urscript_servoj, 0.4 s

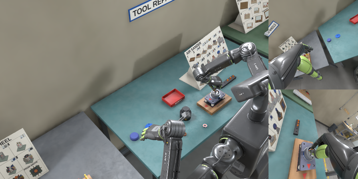R joints 106 44 -125 102 -89 109 -6, 406 -349 983, -3 -12 -99, -51 -85 12, 0, tips 15 41 124, 17 55 126, 7 45 64, -10 41 58, -21 41 52. L joints 97 88 -40 130 103 -106 44, 290 341 1248, 0 0 -100, -100 0 0, 96, tips 15 12 123, 21 -106 124, 4 -106 125, -13 -107 122, -28 -104 102. Torso joints 471. Base. Camera -199 862 2266, 55 -47 -69, -72 -69 -10
servoj([1.8536, 0.7701, -2.1789, 1.7775, -1.5572, 1.8966, -0.0981]) # right
rq_move(255) # right
set_thumb([0.015, 0.041, 0.124]) # right
set_index([0.017, 0.055, 0.126]) # right
set_middle([0.007, 0.045, 0.064]) # right
set_ring([-0.010, 0.041, 0.058]) # right
set_little([-0.021, 0.041, 0.052]) # right
servoj([1.6854, 1.5349, -0.6912, 2.2760, 1.7896, -1.8465, 0.7637]) # left
rq_move(0) # left
set_thumb([0.015, 0.012, 0.123]) # left
set_index([0.021, -0.106, 0.124]) # left
set_middle([0.004, -0.106, 0.125]) # left
set_ring([-0.013, -0.107, 0.122]) # left
set_little([-0.028, -0.104, 0.102]) # left
set_torso([0.471])
set_base([0.000, 0.000, 0.0000])

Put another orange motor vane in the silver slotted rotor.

servoj([1.8646, 0.7722, -2.1742, 1.7738, -1.5526, 1.9073, -0.1080]) # right
set_thumb([0.016, 0.048, 0.122]) # right
set_index([0.018, 0.048, 0.123]) # right
set_ring([-0.009, 0.041, 0.058]) # right
set_base([0.000, 0.000, -0.0001])
